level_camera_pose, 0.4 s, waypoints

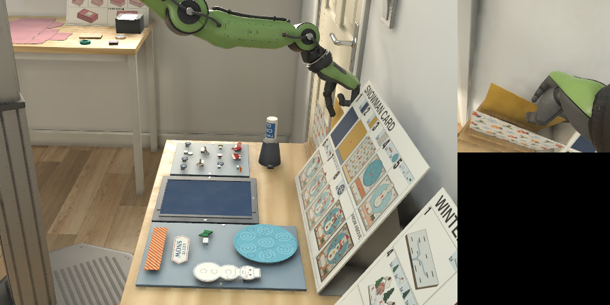R 299 506 1253, 5 100 -1, 99 -5 -13, 15, tips 15 25 124, 15 68 125, 6 44 74, -10 40 66. Base. Camera 645, 1 45 89, 100 -2 0
R575627563505600499599495487015t500500500i500500500m500500500r500500500 B500500500

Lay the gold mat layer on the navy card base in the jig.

R575626563505600499599495487005t500509500i500494500
